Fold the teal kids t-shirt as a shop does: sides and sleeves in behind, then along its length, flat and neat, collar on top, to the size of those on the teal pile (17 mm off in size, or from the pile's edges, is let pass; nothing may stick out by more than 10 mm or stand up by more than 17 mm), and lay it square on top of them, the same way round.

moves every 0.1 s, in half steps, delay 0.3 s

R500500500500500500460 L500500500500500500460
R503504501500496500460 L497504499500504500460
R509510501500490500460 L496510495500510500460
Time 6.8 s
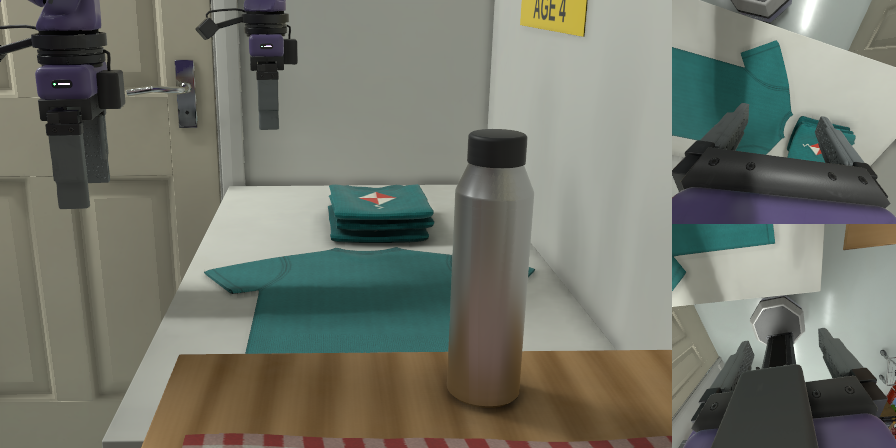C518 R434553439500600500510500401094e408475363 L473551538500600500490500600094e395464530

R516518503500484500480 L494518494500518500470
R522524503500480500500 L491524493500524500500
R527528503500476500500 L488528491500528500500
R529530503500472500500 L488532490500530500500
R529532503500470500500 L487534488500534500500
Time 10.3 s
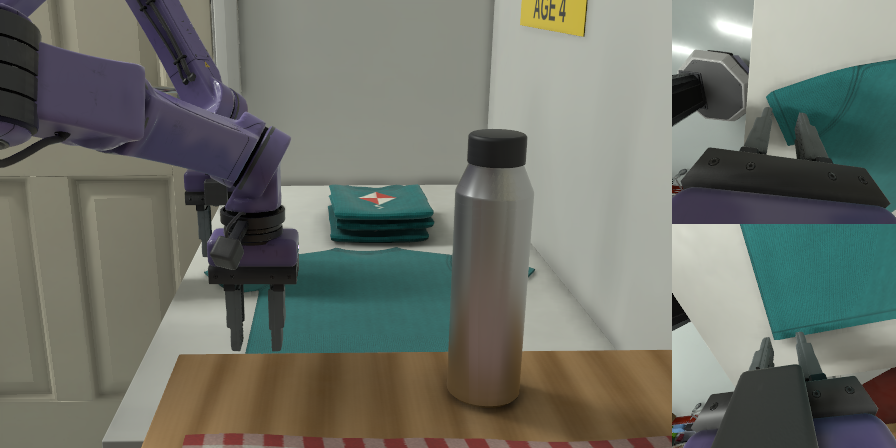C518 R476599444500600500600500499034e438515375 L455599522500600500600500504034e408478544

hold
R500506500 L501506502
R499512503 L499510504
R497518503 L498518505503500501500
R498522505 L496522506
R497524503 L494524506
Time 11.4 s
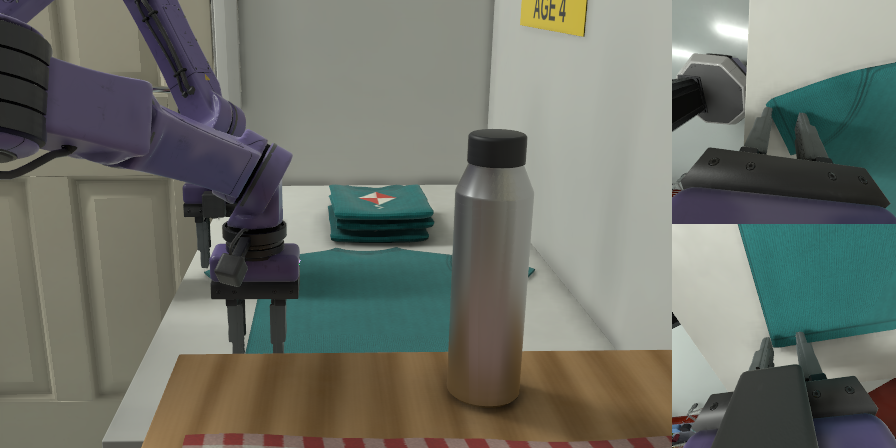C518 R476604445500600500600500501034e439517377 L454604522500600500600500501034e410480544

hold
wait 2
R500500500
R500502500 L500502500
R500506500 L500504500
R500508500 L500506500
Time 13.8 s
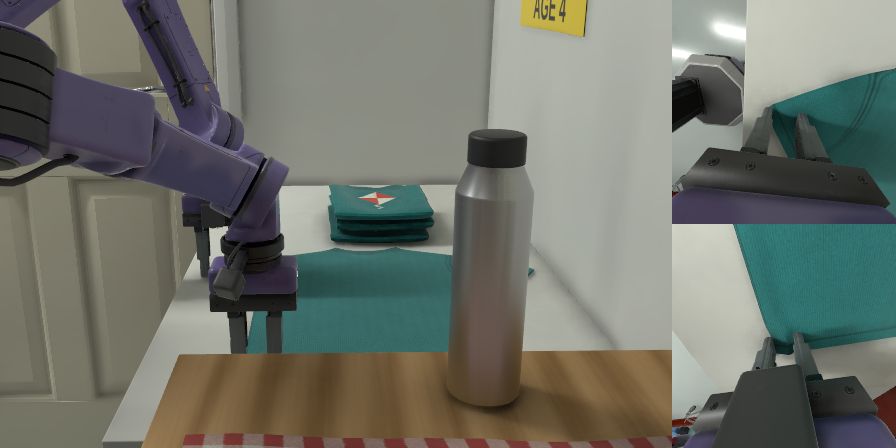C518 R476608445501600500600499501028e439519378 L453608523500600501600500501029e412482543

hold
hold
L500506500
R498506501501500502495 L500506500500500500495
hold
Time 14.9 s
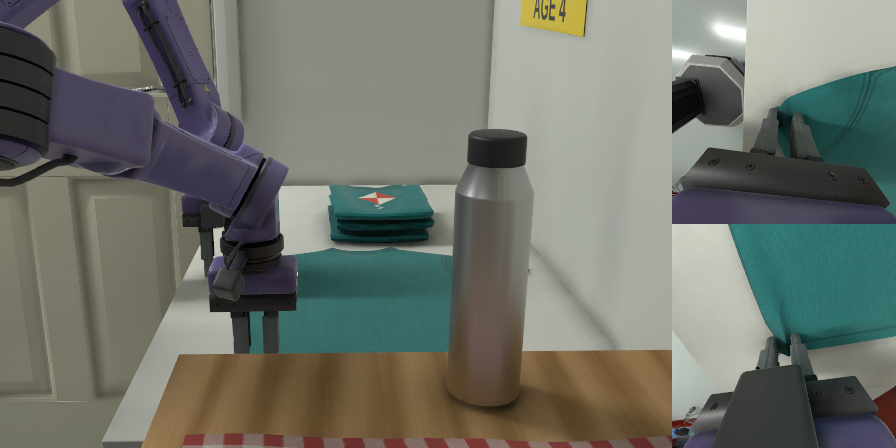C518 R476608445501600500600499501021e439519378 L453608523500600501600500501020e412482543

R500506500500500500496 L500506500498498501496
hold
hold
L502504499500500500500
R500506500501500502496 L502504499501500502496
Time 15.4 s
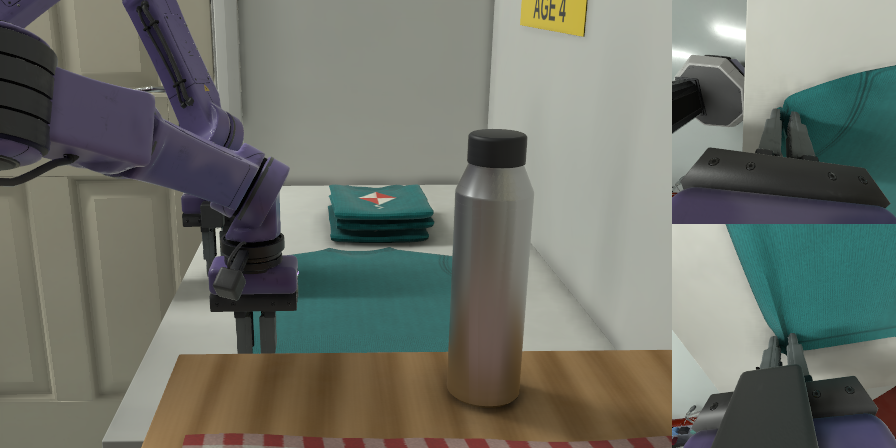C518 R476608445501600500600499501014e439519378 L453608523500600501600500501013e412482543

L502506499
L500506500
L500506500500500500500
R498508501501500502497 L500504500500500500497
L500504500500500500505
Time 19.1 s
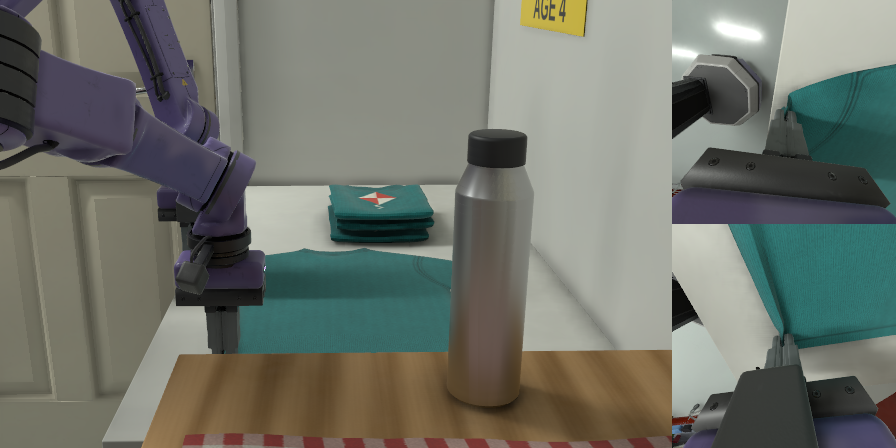C518 R466606445500600500600500502004e438516374 L444605523500600500600500501003e408477542

L489498500
hold
hold
hold
R500494500 L500484500
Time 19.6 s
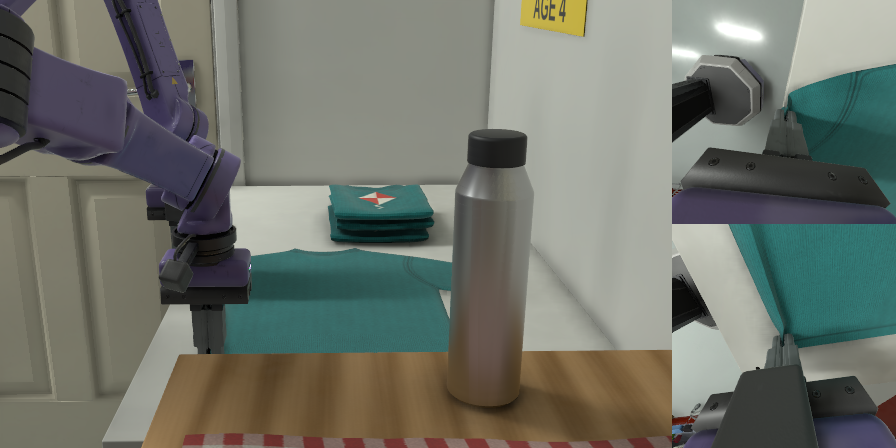C518 R462605445500600500600500502004e437515373 L440605523500600500600500502003e406475541

R500488500 L502466499
R502484499 L506450498
R503482501 L510446499
R504484501 L515446499
R506484500 L519448500
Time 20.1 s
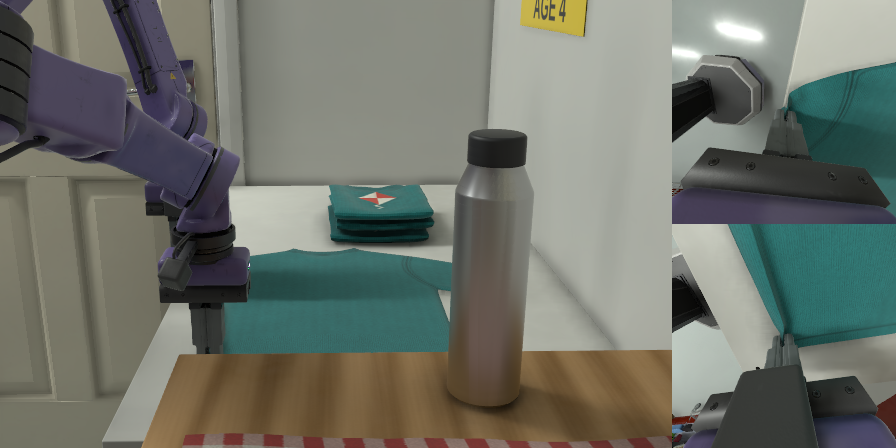C518 R462604445500600500600500502004e437514373 L440602523500600500600500501003e405474542

R508486499 L523450500
R508484499 L528450501
R509486501 L530454500
R511486500 L534454500
R513488500 L539458501
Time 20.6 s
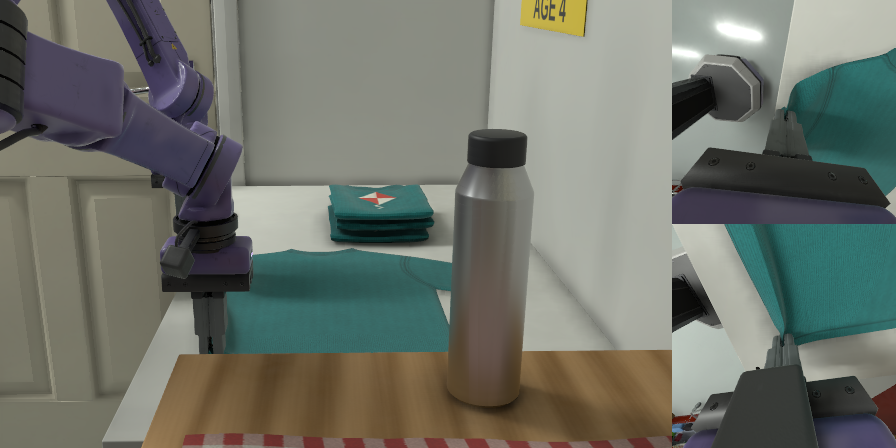C518 R463601445500600500600500502004e436513373 L443592523500600500600500501003e398470545

R513488500 L542460500
R513488500 L545464501
R515490499 L547468500
R515492501 L551472501
R515492501e503508501 L553474500
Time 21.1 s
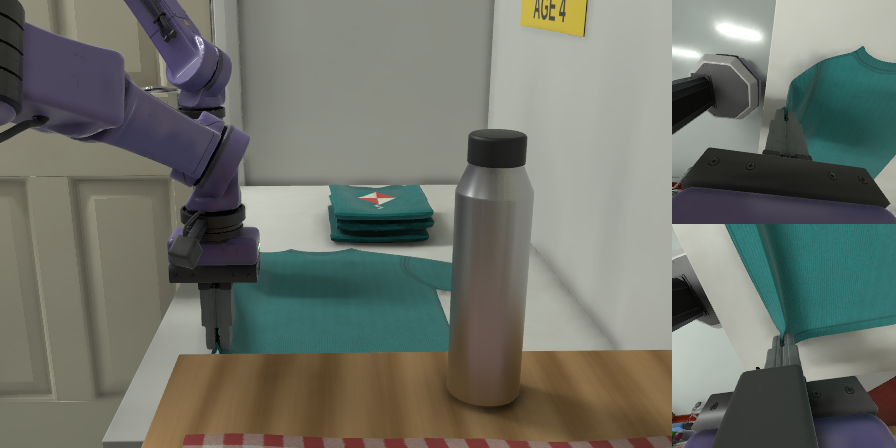C518 R466599445499600500600501502004e436511373 L450583523500600500600500502003e396469547

R515494501500502506500e504510505 L556478501500500506500
R516494498499502515500 L556482501501500515500
R518496498499502522500 L558486501499500522500
R519498500500500523500 L559490500500500523500
R518500502500500523500 L560496502498500524500
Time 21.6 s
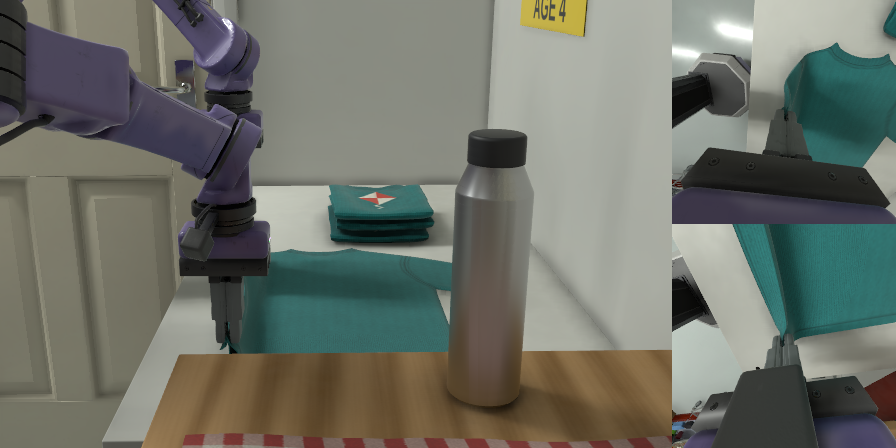C518 R469597445498600500600502501004e437512374 L461578523498600500600502502003e398471547

R517500500500500523500 L559500500500500523500
R517500500501500525500 L558504501500500523500
R517500500500500523500 L555506499500500523500
R513500500500500517500 L540506500
L523504500499500509500
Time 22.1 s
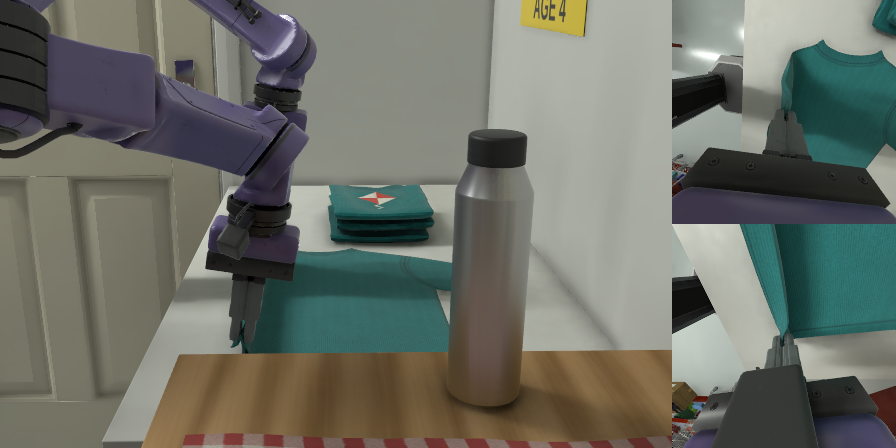C518 R472597445484599500599516501004e439514378 L471576523483599500599517502003e410480544

R500500500499500504500
hold
hold
hold
hold
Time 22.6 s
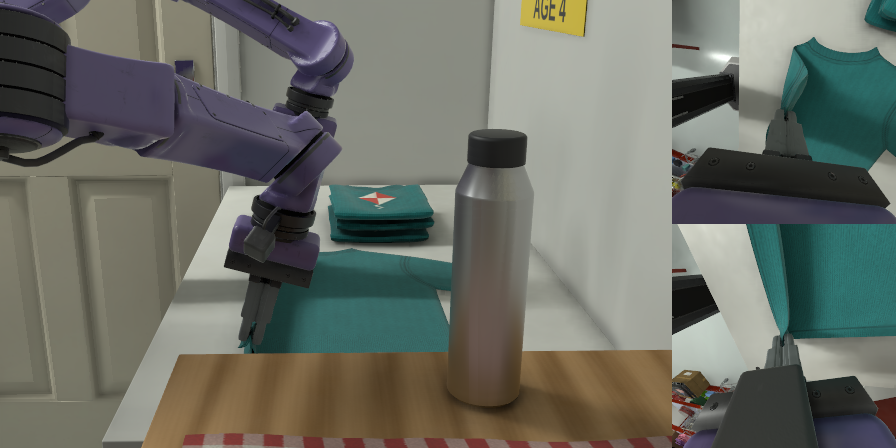C518 R474597445473596500596527501004e440517382 L479577523473596499596527501003e418490539

hold
hold
hold
hold
hold
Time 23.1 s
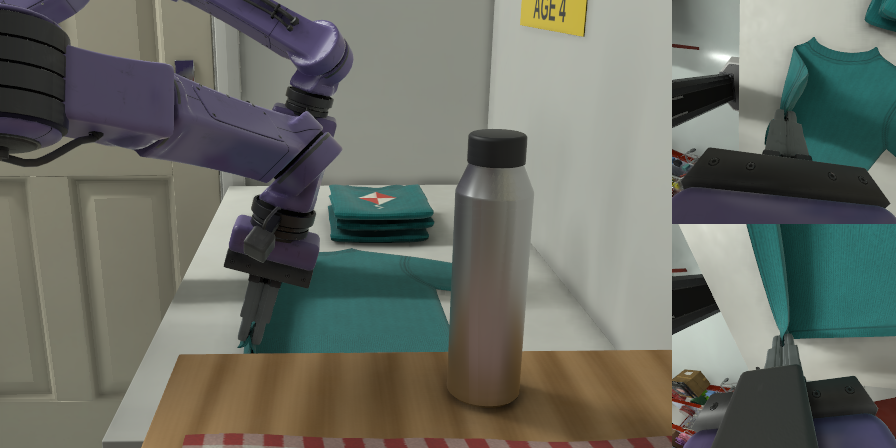C518 R474597445473596500596527501004e440517383 L479577523473596499596527501003e418490539

R499500498 L499500498
L499500496 B501500502
R496500495 L498500494500502500500 B502500504
R495500493500502500500 L498500494 B502500507
R493500492 L497500492 B503500509
R490500489 L496498489500502500500 B503500511
R486498486500504500500 L496498482500504500500 B504500513
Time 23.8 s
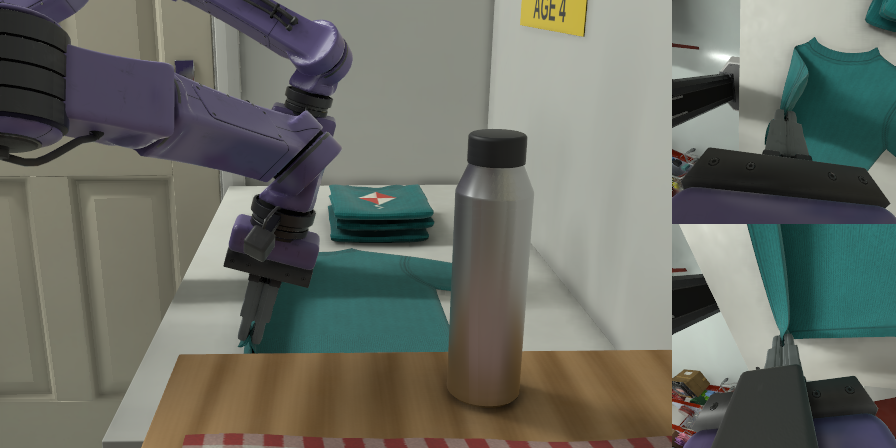C518 R474597445473596500596527501004e441517383 L478577523473596499596527502003e418490539

R486500478 L498500477 B505500514
R484500472500506500500 L501500472500506500500 B506500516
R484500467500506500500 L501500468500506500500 B506500518
R481500464500508500500e486498456 L502500463500508500500 B507500520
R478498463500508500500 L501498461500508500500 B507500521
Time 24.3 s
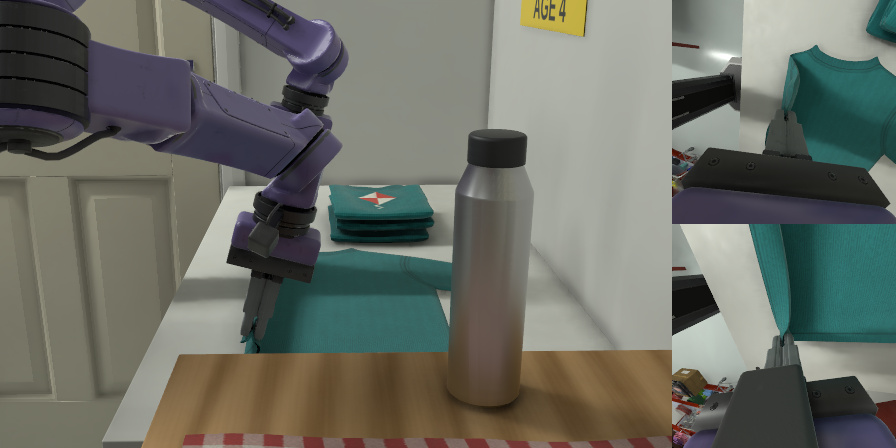C518 R474597448473596499596527503004e444516383 L477577526473596499596527503003e417489541

R478500457500510500500 L502498457500510500500 B508500521
R477500453501510502500 L504500452500510500500 B508500523
R475500449499510503500 L505500447500510500500 B509500524
R475500447499510503500 L506500447500510500500 B508500525
R474500446498512501500 L506500445500512500500 B509500525
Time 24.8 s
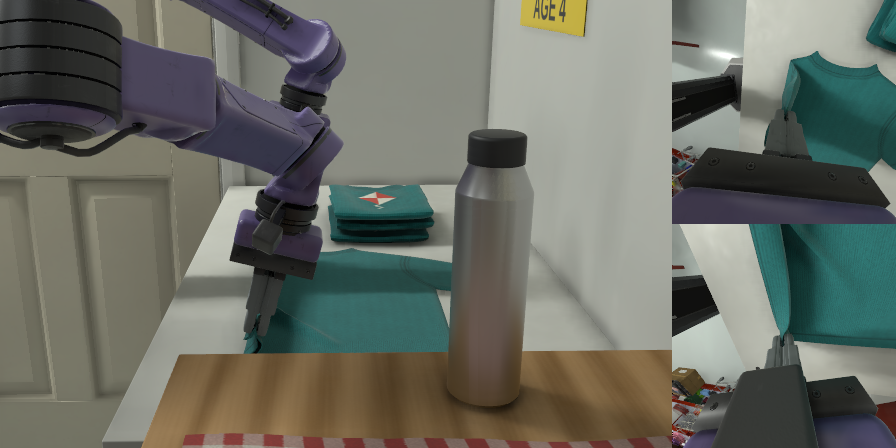C518 R475597450474596499596526505004e451515382 L476577528473596498596527505003e416489543

R473500442500512500500 L505500443500512500500 B509500526
R472500440500512500500e472502434 L506500439500514500500 B509500526
R472500440500512500500e472508434 L507500438500512500500 B509500526
R472500440500514500500e470508434 L507500438500512500500 B509500526
R472500440500514500500 L509500437500512500500 B509500526
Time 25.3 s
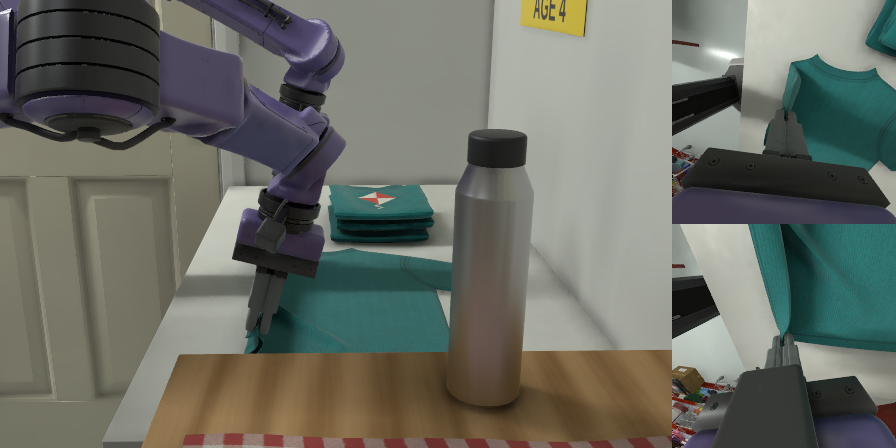C518 R475597451473596498596527506004e458513381 L476577529473596498596527506003e415490543

R474500439499514503500 L508500440500514500500 B509500526
R474498439499512503500 L508500440498514501500 B509500525
R474500439498512501500 L510498439498514501500 B509500524
R475500441500512500500 L510500439500512500500 B508500523
R475500441500512500500 L510500439500512500500 B508500523
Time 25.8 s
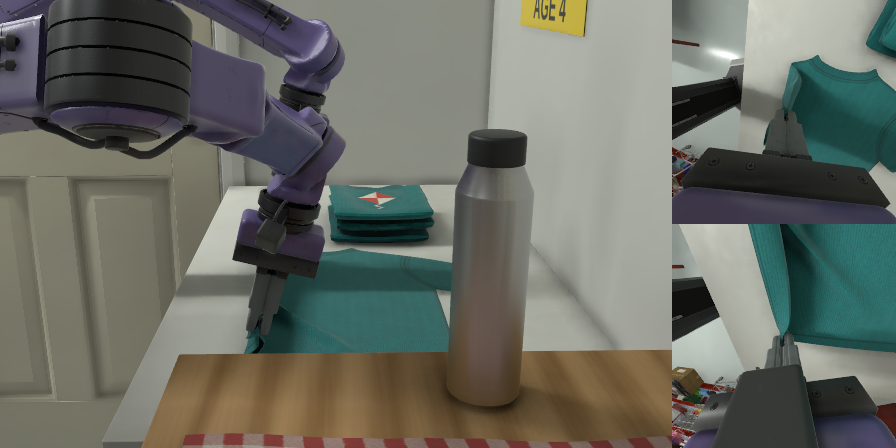C518 R475597451473596499596527506004e463514378 L476577529473596498596527506003e415491543

R476500445500512500500 L509500442500512500500 B507500522
R477500447500512500500 L508500446500512500500 B507500520
R478500451498510501500 L510500450500510500500 B507500518
R479500452498510501500 L510498452500510500500 B506500516
R482500455498510501500 L509500454500510500500 B505500515
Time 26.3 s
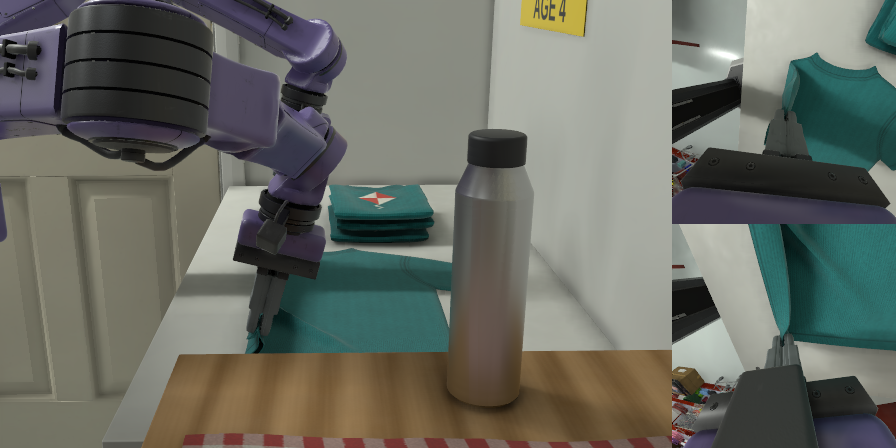C518 R476597450473596499596527506004e467516375 L476577529473596498596527506003e414492543

R483500459500510500500 L508500457500510500500 B504500513
R485498463500508500500 L505500462500508500500 B504500511
R487500469500506500500 L507500466500506500500 B504500509
R490500472501506502500 L507500472500506500500 B503500507
R492500477 L507500478 B502500506
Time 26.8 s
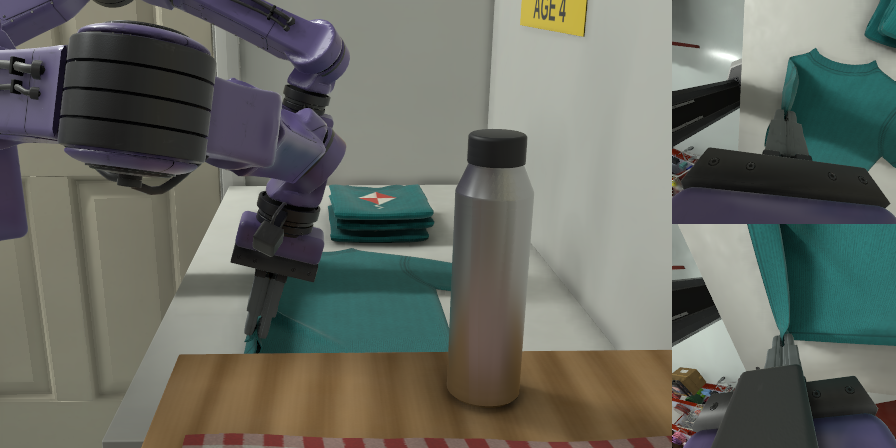C518 R475597449473596499596527504004e467520372 L477577527473596499596527504003e415494541

R493500481500504500500 L506500481500504500500
R495498485500504500500 L505498485500504500500
R496500489 L504498488
R499500490 L505500490
R499500496498502501500 L502500495500502500500
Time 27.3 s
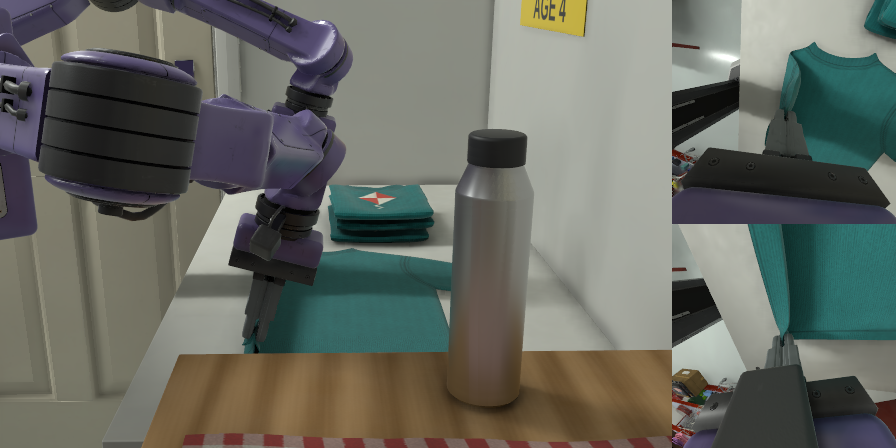C518 R475597447473596500596527503004e464523369 L478577525473596499596527503003e415496540

R499500498
hold
R500500500500500500500
hold
L500500500
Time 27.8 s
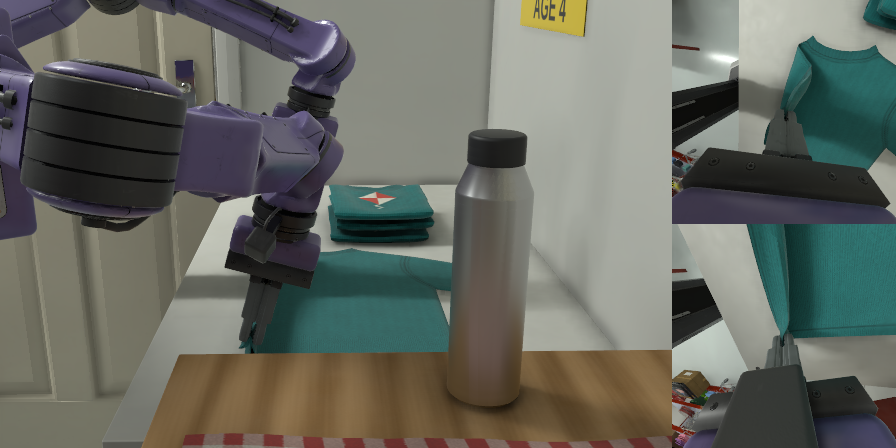C518 R474597445473596500596527501004e463524368 L479577523473596500596527501003e416497538

hold
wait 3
R499500503 L496500501 B501500499
R496500501 L494500502 B502500497
R494500502500498500500 L492500503500498500500 B503500494
R494500500 L490500501 B504500492
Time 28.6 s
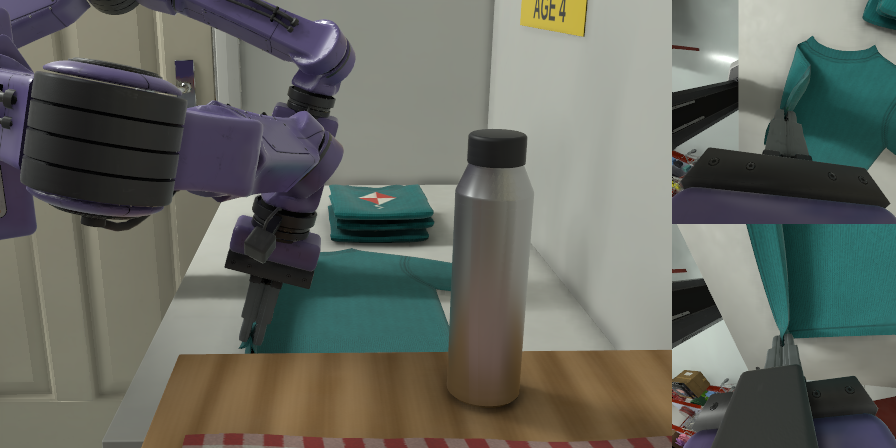C518 R474597445473596500596527501004e463525368 L479577523473596500596527501003e416497538

R492500501 L485498501 B505500490
R491500503500498500500 L480498505500496500500 B506500488
R487500507500496500500 L475500507 B507500486
R487500511500494500500 L472500512500494500500 B508500484
R486500514500494500500 L469500513500494500500 B509500483
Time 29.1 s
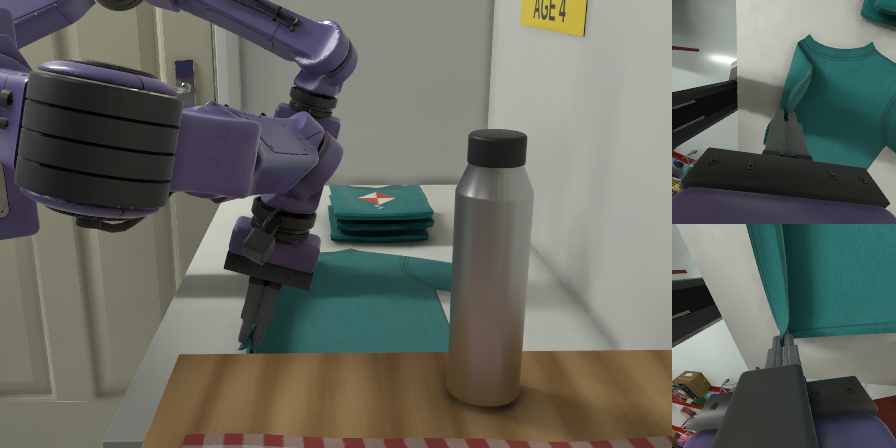C518 R474597444473596500596527499004e462525366 L480577522473596500596527499003e418495539

R485500516500492500500 L466500517500492500500 B509500481
R483500517500492500500 L462498520500492500500 B510500480
R481500519500490500500 L457500522501492502500 B511500478
R482498521500490500500 L456498524501490502500 B512500477
R483500523501490502500 L454500525501490502500 B512500476
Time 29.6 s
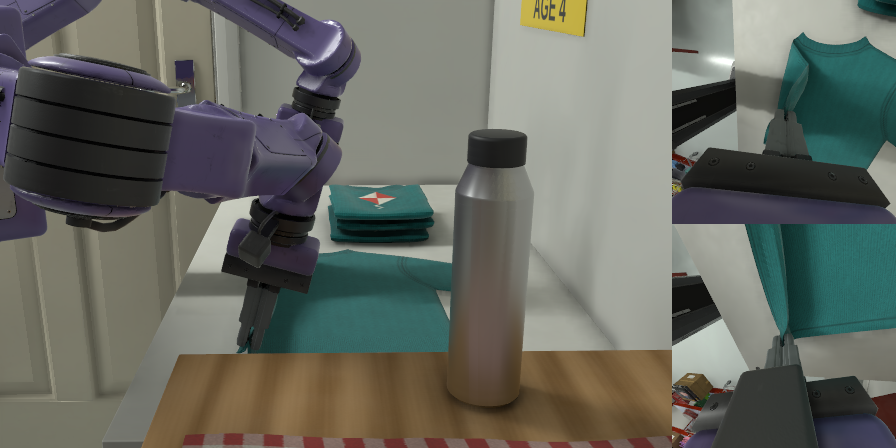C518 R474597442473596501596527497004e461524365 L482577519474596501596526498003e422490541

R482500526501490502500 L451500528500488500500 B513500476
R480500526500490500500 L449500529500488500500 B513500475
R479498529500488500500 L448500532498488501500 B513500474
R480498528500488500500 L448500532498488501500 B513500474
R481498530500488500500 L446498532500488500500 B514500474
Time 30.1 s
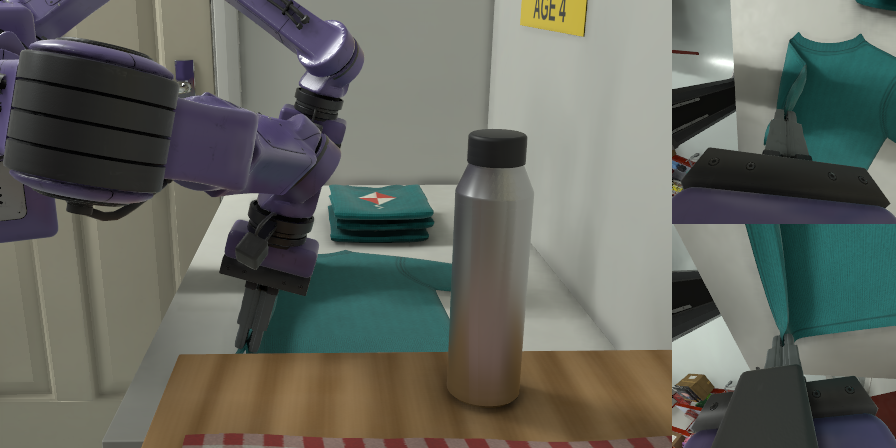C518 R474597440473596501596527496004e462521364 L482577518473596501596527496003e429483544

R481500530500488500500 L446498534501488502500 B514500474
R482500532500486500500 L446500534501488502500 B513500474
R482500532500486500500 L446500534501488502500 B513500474
R482500532500486500500 L446500534500486500500 B513500475
R482500532500488500500 L446498534500486500500 B513500476
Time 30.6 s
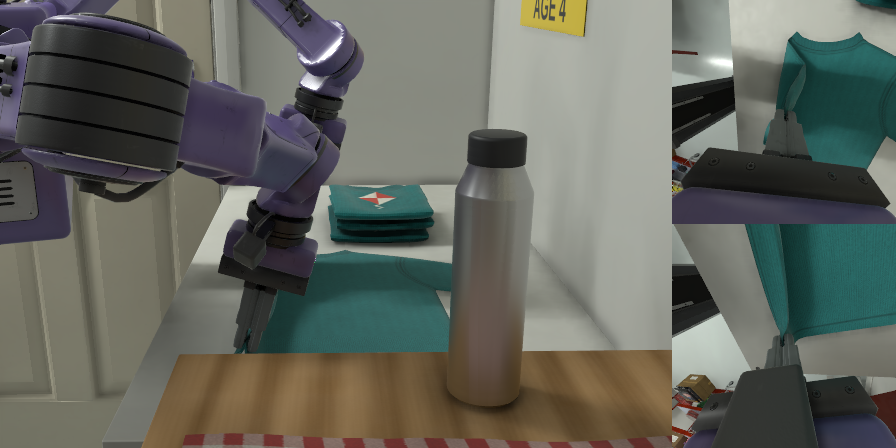C518 R474597440473596501596527495004e465518364 L483577518474596501596526496003e435476548

R484500531501488502500 L448500533500488500500 B512500477
R486500531500488500500 L452500532501488502500 B511500478
R487500528500488500500e526496525 L454500531501488502500 B510500479
R488500526500488500500 L456500531501488502500 B510500481
R488500526500490500500 L460498529500490500500 B509500483
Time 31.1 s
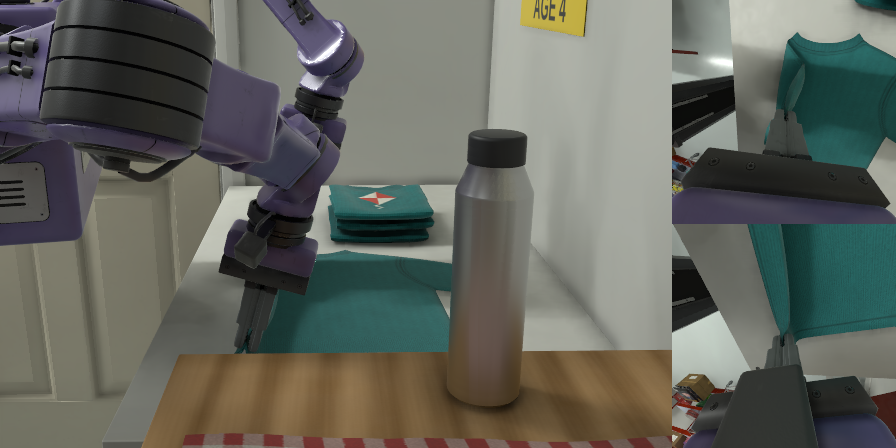C518 R474597441473596501596527496004e468515365 L482577519474596501596526496003e441471551

R490498527501490502500 L461498529500490500500 B508500484
R492498524500492500500 L466500525500492500500 B507500486
R493500522502492499500 L468500524500492500500 B506500488
R494500519502492499500 L473500520501492502500 B505500491
R495500517 L477500519500492500500 B504500492
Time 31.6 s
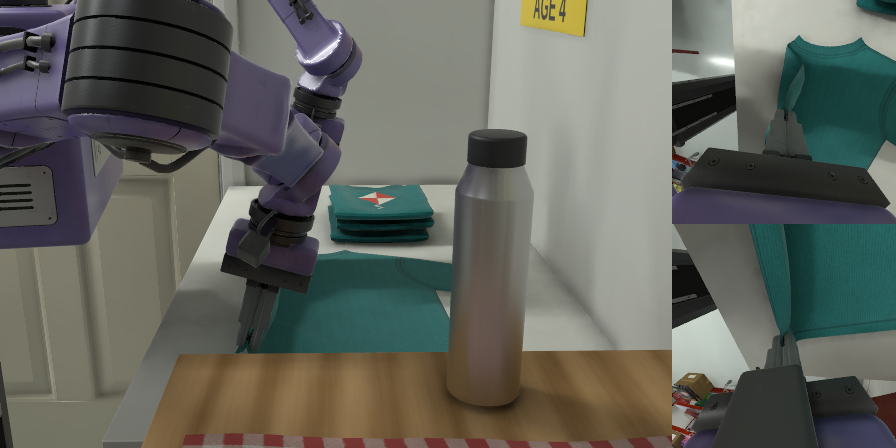C518 R474597442473596500596527497004e471513366 L482577520473596501596527497003e444467554

R497500516500494500500 L482500515 B503500494
R500500513 L486500514500496500500
R501500510500496500500 L491498512500496500500
R501500508 L493498509
R503500508500496500500 L494500508
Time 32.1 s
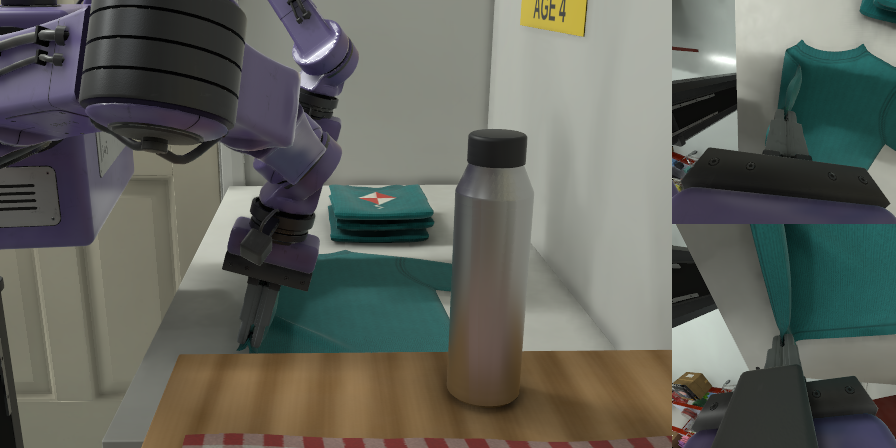C518 R474597443473596501596527499004e473512367 L480577521473596500596527499003e445466555

R501500504
hold
hold
hold
hold
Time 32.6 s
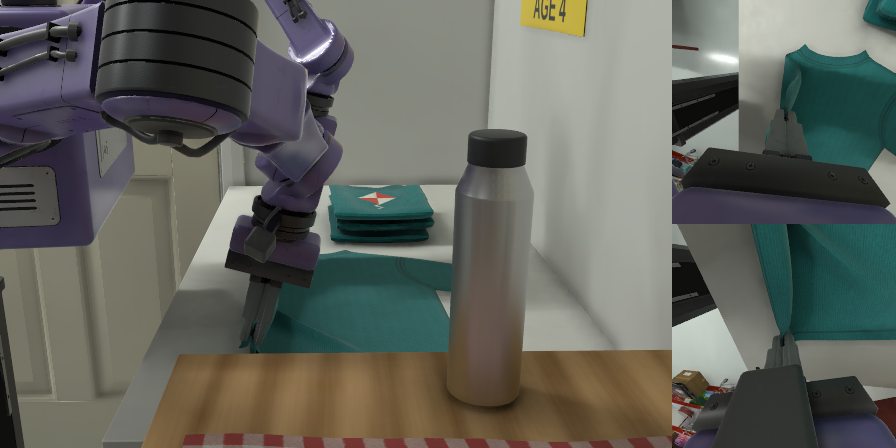C518 R474597445473596500596527501004e475512369 L479577523473596500596527501003e444465557

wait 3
R506502498500500506500 L513504500500498506500
R511502496500498513500 L525510499500498513500
R515504495499498520500 L537516497500498519500
R519504493499496522500 L543520495499498522500
R519506493499496522500 L541522496499496522500
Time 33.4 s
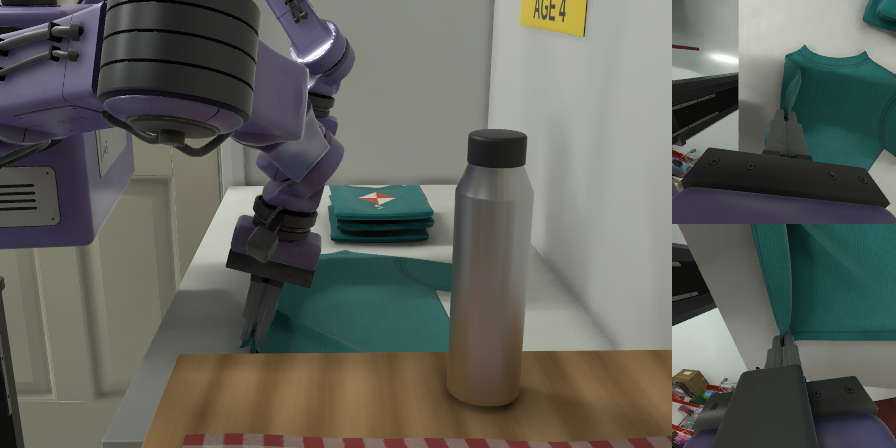C518 R475597445472596500596528502004e475512369 L480577523472596500596528501003e444465557

R517506494499496522500 L539524497499496522500
R513506493499498522500 L535526496499496522500
R513506493499498522500 L535530496499496522500
R514508493499498522500 L533532497499496522500
R514510493499496522500 L530534496499496522500
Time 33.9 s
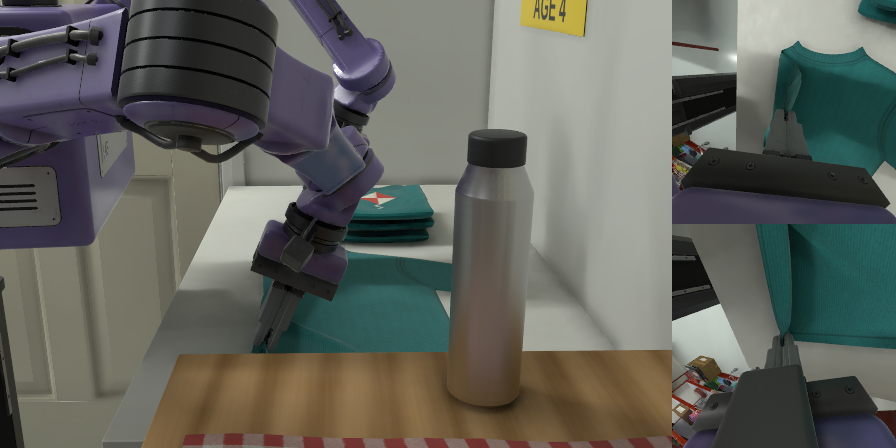C518 R478598444459591498591541504004e477513371 L488581523459591499591541503003e455473555

R514510493499496522500 L526536497499496522500
R513510493499496522500 L524538496499498522500
R510510492499498522500 L522540496499498520500
R511510494499498522500 L520540495499498520500
R509512495497498522500 L518542496499498520500
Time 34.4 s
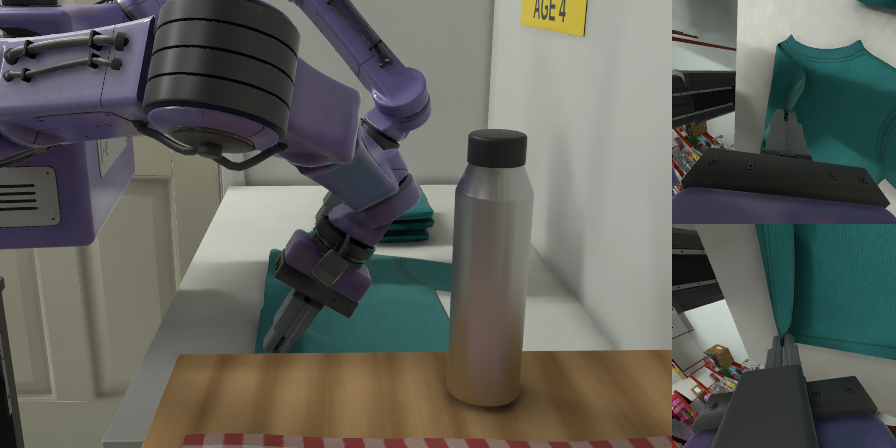C518 R481600442446584497584554505004e481515375 L494587522445584497583555505003e466485552

R508512497497498522500 L516542498499498522500
R506512498499500520500 L513544500499498520500
R504512501499500515500 L511544502498500518500
R502512499500500511500e508520512 L509544501
R500512500 L504542501
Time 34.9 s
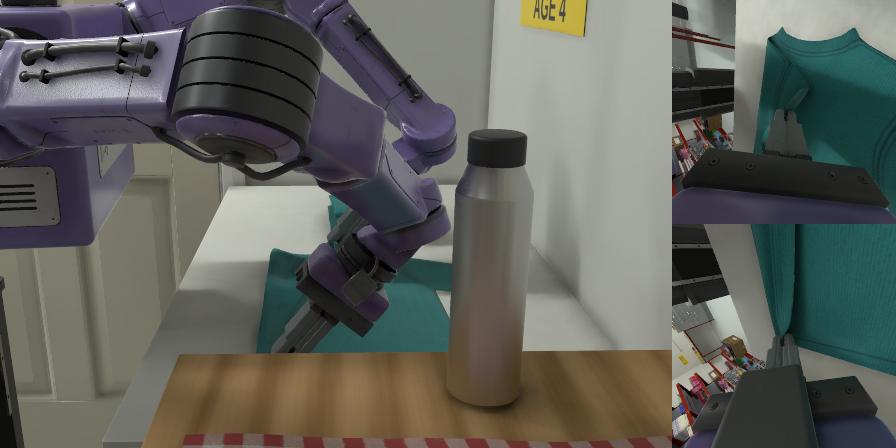C518 R483602441434575495575566505004e484518380 L498596521434575496575566506003e474498549

L502530499
hold
hold
hold
hold
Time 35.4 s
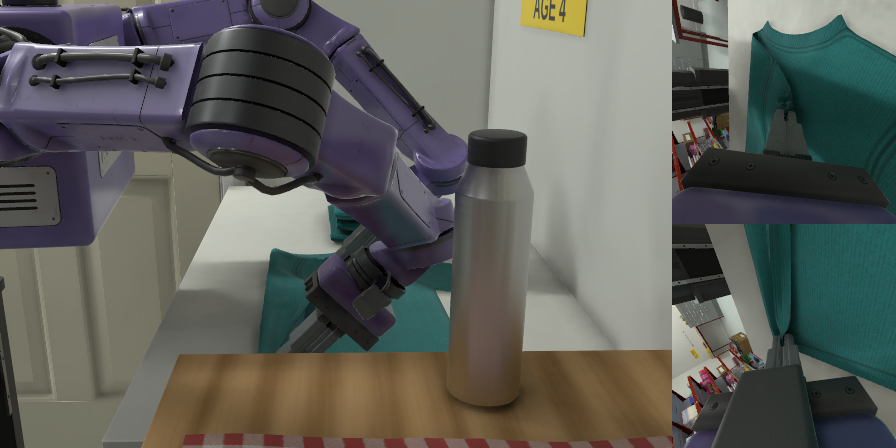C518 R483604441429571495570571505004e486521382 L499603521429570495570571505003e478510547

hold
R498494501499500492500 L496480499501498491500
R496490499500500483500 L487460500503498484500
R491484499501498474500 L474438499502498476500
R487480498503498471500 L461428497503500471500
R482478498503500467500 L447422495501500468500
R480478499502500465500 L437424495502500465500
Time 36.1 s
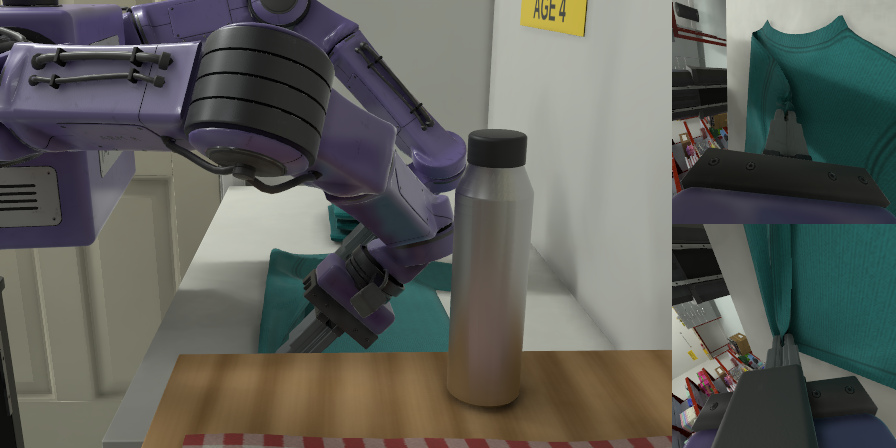C518 R483604441432573495573569505004e485520381 L499602521432573495573568506003e477506547

R476480498504500463500 L424428495502500465500
R474482499504500463500e460484455 L414434492504500463500
R471486497504500463500e462490458 L406444493504500463500
R470490498502500463500e465494462 L401458491504500463500
R471496497503500467500e470494468 L404474492503500467500
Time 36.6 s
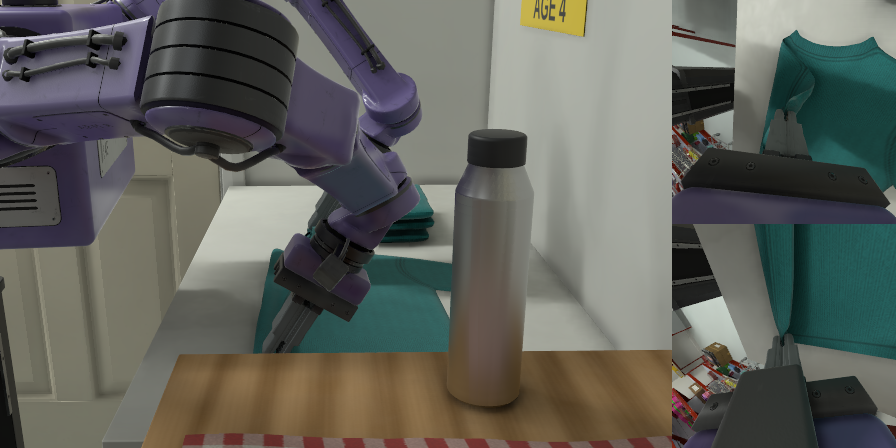C518 R481600441447585496585553506004e479515374 L490589521448585496585553507003e464481552

R474500499503500471500e476496475 L413490493503500471500
R481502500503500478500 L435500496501500478500
R487502500501500485500 L461506497501500485500
R496504499501500496500 L492512501499500498500
R504504501498500507500 L518516502499500509500
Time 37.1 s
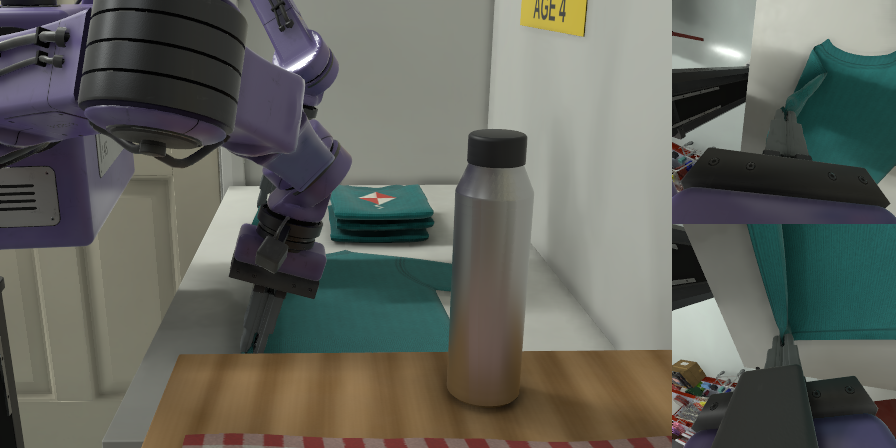C518 R474598440472596498596528507004e473513366 L470580519473596498596528508003e442463553

R511506500499500515500 L535522502500500517500
R513506502499500520500 L542526504499500520500
R513508502499500520500 L542530504499500520500
R513506500499500520500 L542530504499500520500
R511506500499500520500 L539530503499500520500
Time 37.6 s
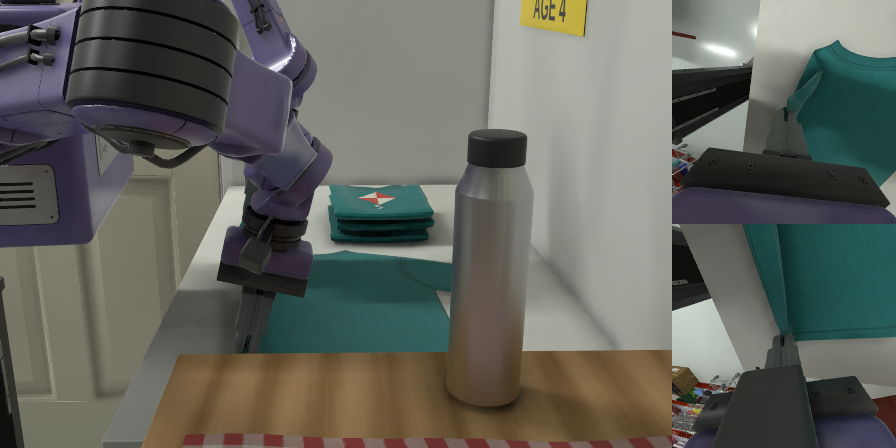C518 R473599441474597498596526507004e472513366 L468582519474597498596526508003e442463553

R511508500499500522500 L542532504499500520500
R511508502497500522500 L542532504499500520500
R511508502497500522500 L542532504499500520500
R511508502497500520500 L541532502499500520500
R511508500499500520500 L541532502499500520500
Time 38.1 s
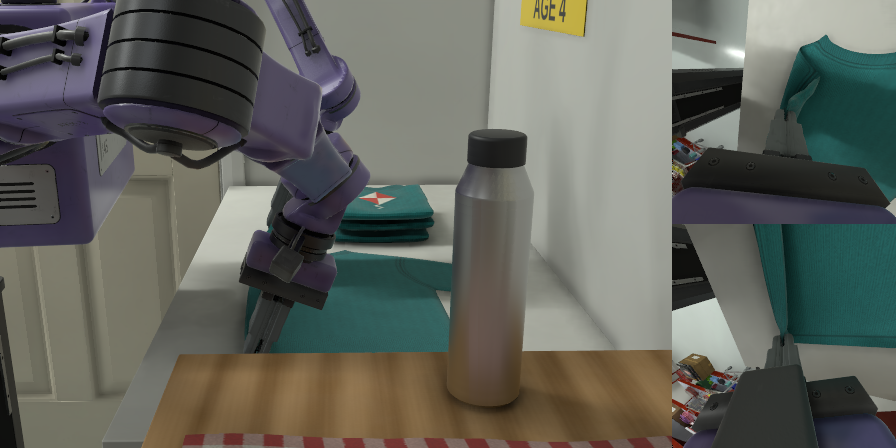C518 R476600441461592497592539507004e476514369 L476588519461592497592539507003e455472553

R513506500499500520500 L541532502499500520500
R513508500499500522500 L542530504499500520500
R513506502499500522500 L542530504497500520500
R511508502499500522500 L542532504497500520500
R511508502499500522500e516518522 L542532504497500522500
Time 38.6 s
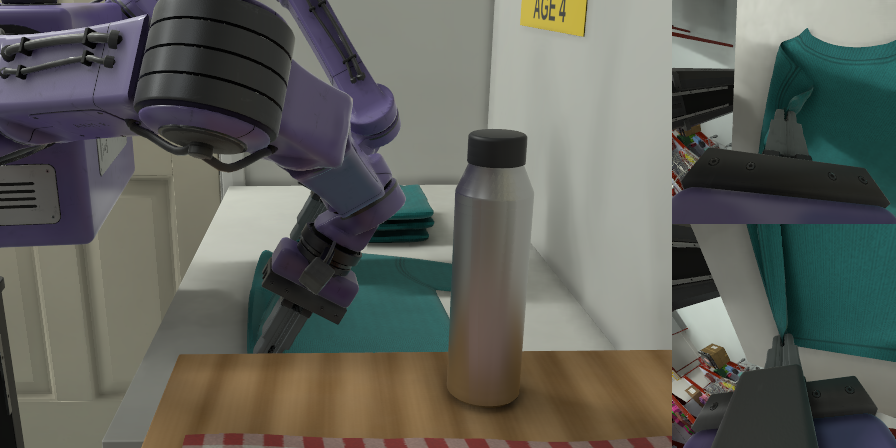C518 R478602441448586496585552506004e480515374 L484594520448585496585552507003e466484552

R511508500499500520500e517522524 L541532502499500522500
R511508500499500520500 L541532502499500522500
R511506500499500520500 L539530503499500520500
R509504501499500515500 L527522503
hold
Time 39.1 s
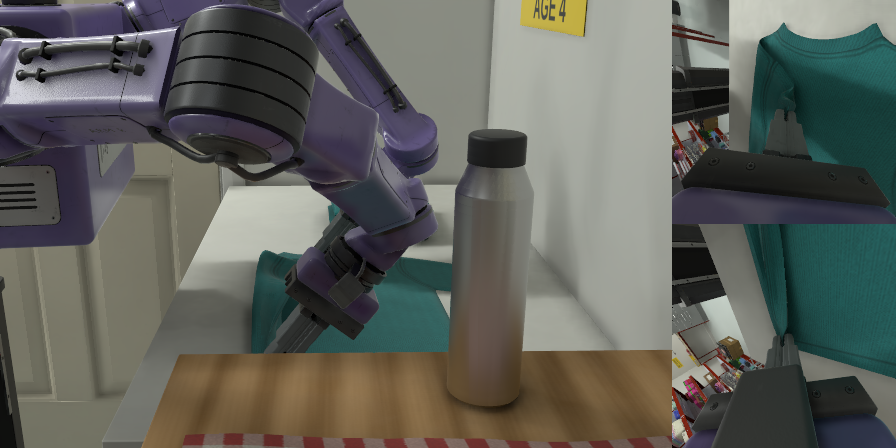C518 R481603441436577495577564506004e484518379 L493600521436577495577564506003e474499550

L504504501
hold
hold
hold
hold
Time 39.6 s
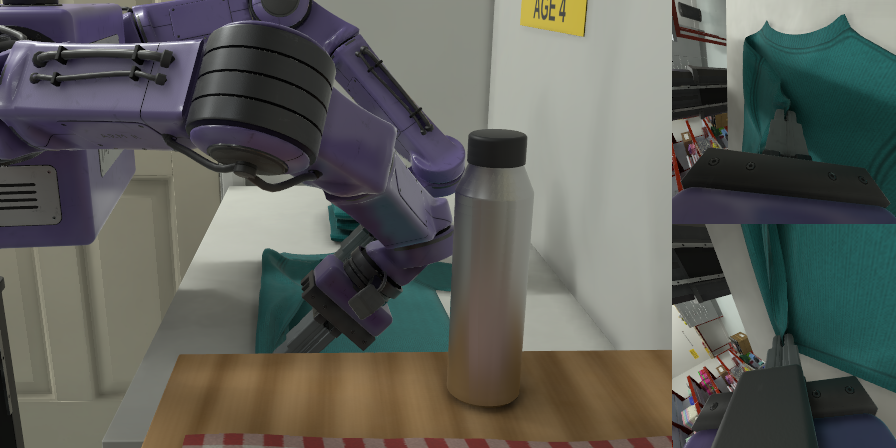C518 R482604441430571495571571505004e486521382 L498604521430571494571571506003e478509547

R500498500500500500510 L500498500500500500510
R500496500500500500511 L500496500500500500512
R500494500 L502494499
R503494501500500500507 L504494501500500500507
R506494500 L507492502
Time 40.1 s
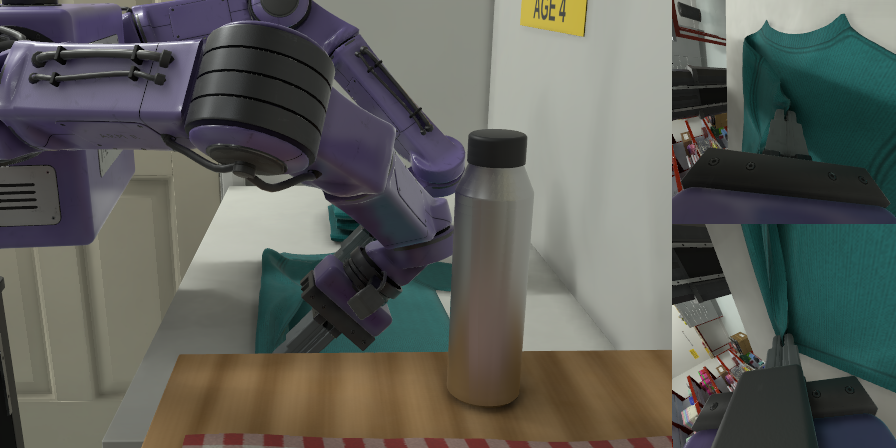C518 R482604441430571495571571505004e486521382 L498604521430571494571570506003e478509547

R511494500 L511494502
R515496501 L515494501
R520496503 L520498501
R525498504 L524498502
R529498503 L529498503
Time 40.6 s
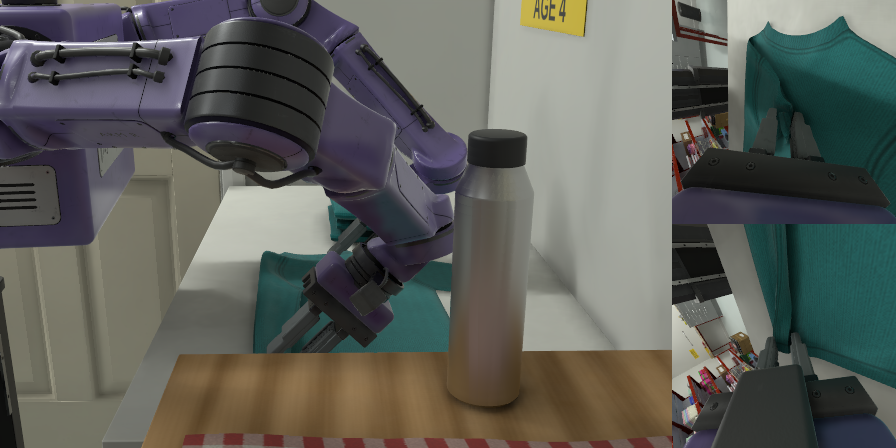C518 R483603441430571495571571505022e486520382 L499603521430571494571570506022e478509547

R532496501 L533496503
R535492502 L535492502
R537486504 L537486502
R537480504 L537480502
R537474504 L537474504
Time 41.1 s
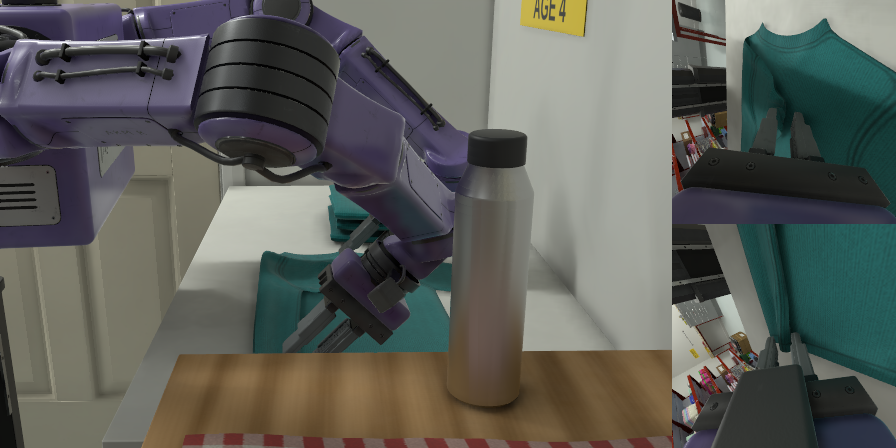C518 R488602442430571495571571505022e487520385 L504602522430571494571570506022e479512546

R535470502e504492511 L535470502
R526476501 L525476504
hold
R504494501 L504494501
hold
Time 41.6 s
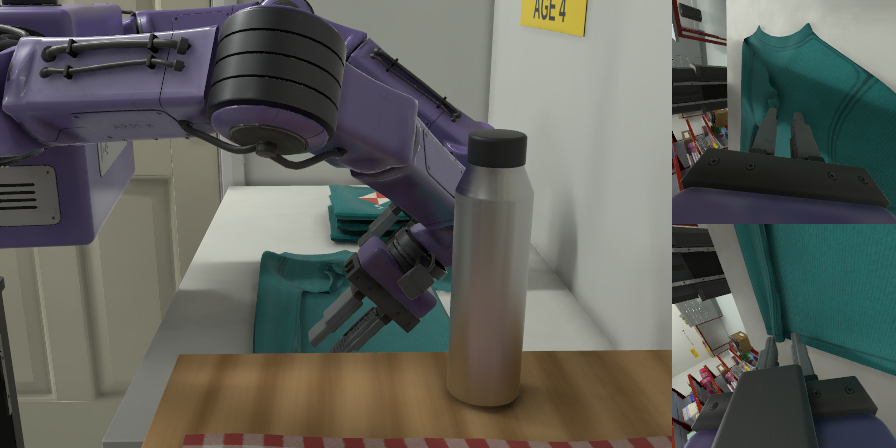C518 R495599442430571495571571505022e488518388 L511598522430571494571570506022e480517543

hold
hold
R496500499500500494484 L493500498501500496484
R489498500500500487500 L486498497502500487500
R483498500501500478500 L478496497503500480500
